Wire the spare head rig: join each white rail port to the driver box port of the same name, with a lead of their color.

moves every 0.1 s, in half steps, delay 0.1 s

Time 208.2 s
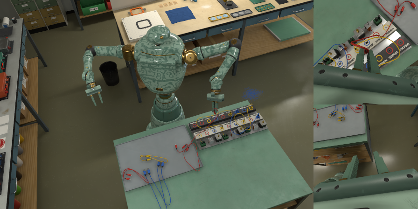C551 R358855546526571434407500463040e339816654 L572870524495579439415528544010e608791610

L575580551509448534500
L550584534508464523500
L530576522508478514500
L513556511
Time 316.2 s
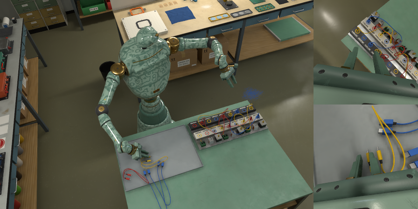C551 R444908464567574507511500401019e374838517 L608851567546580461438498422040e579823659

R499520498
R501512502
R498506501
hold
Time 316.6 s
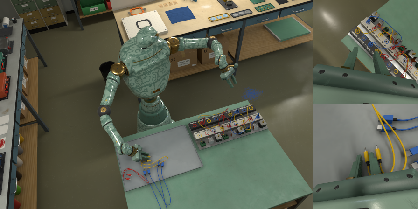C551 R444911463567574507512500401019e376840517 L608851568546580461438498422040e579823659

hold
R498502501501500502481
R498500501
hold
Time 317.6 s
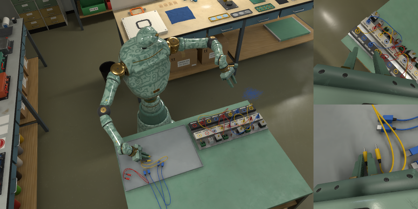C551 R444911463567574508511500401010e376840517 L608851567546580461438498422040e579823659

R500468500
R501460502
R498450501498500501500
R499442503496500502500
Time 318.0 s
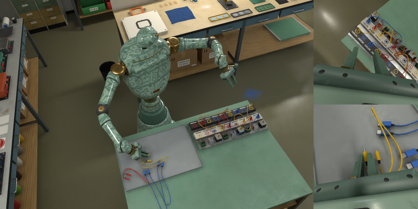C551 R444904463566574507511500401010e374837516 L608851567546580461438498422040e579823659

R496432502488496507500
R496426500479492511500
R493416499467486520500
R492408498458484527500
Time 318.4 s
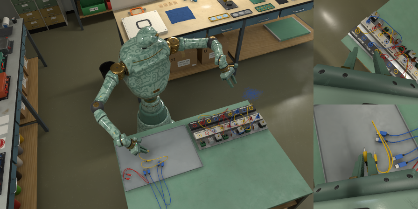C551 R443890463562579501515489402010e367829517 L608851567546580461438498422040e579823659

R492396498454480532500
R492386498454478536500
R489378497456478540500
R489370497457478542500
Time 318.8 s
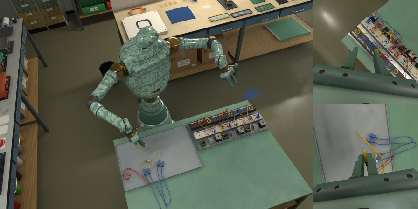C551 R442868462543588481535464413010e362817518 L608851567546580461438498422040e579823659

R489368497460476544500
R490364499464476547500e530420497
R490362499467476549500e539408501
R490360499469478553500
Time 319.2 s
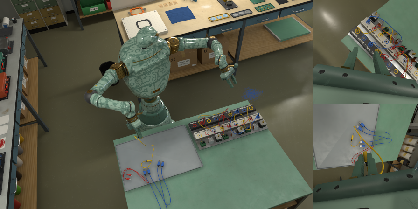C551 R440840462520590460560457433010e365802518 L608851567546580461438498422040e579823659

R490360494472478554500
R492360486475480554500
R496366475478480557500
R502370465479482559500
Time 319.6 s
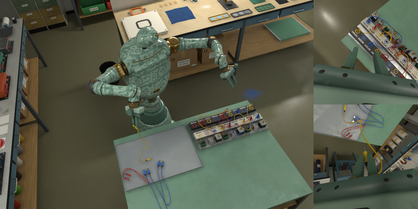C551 R438811460495583444583472451010e375783521 L608851567546580461438498422040e579823659

R506378456474482553500
R507388451466482546500
R509396450455482535500
R510402451449482527500
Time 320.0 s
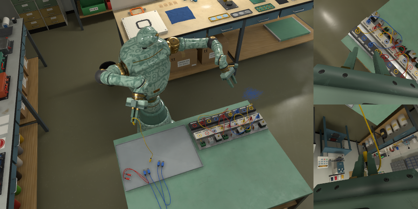C551 R439787450476564427594496465010e390768526 L608851567546580461438498422040e579823659

R513412452450482520500
R516420453454484516500
R517434455463488511500
R515448456474492507500
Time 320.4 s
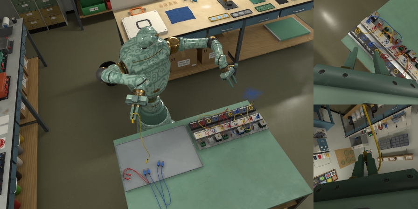C551 R441769440478532408597499477010e392766528 L608851567546580461438498422040e579823659

R513462457484494504500
R510472460488496504500
R511478465490496503500
R509482470492498502500
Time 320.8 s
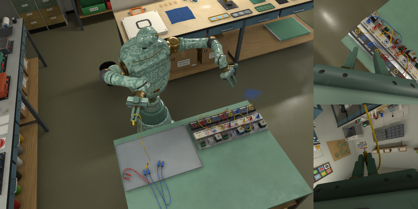C551 R444762432481520404598500480010e397768526 L608851567546580461438498422040e579823659

R506490481494498501500
hold
R498498501
hold
